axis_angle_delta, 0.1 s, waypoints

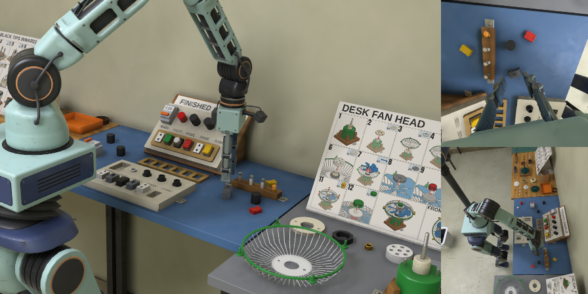R 477 -217 78, 0 0 -100, -94 -34 0, 46. Base. Camera -805 -987 704, 79 50 -35, 54 -84 5

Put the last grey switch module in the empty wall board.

position: 0.0 0.0 -0.6; rotation: -0.81 -0.50 -0.31 0.1
base: 0.1 0.0 0.0
